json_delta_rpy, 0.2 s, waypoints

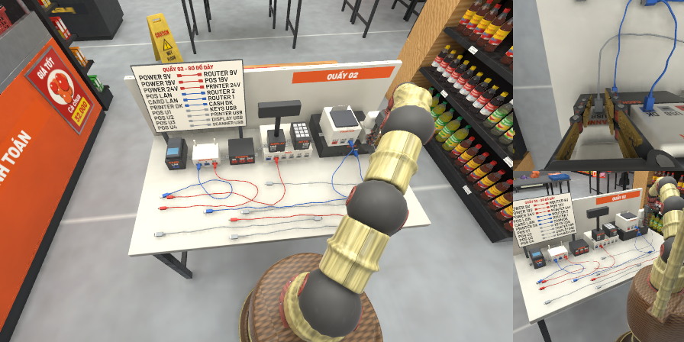R 525 -643 931, 1 0 -100, 27 96 0, 27. Base. Camera 46 156 1735, 54 -21 -82, -36 -93 0

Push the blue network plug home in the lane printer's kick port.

{"arm": {"position": {"x": -7.4, "y": 2.4, "z": 8.3}}, "base": {"forward": 0.1, "left": 0.0, "turn_left": 0.0}}
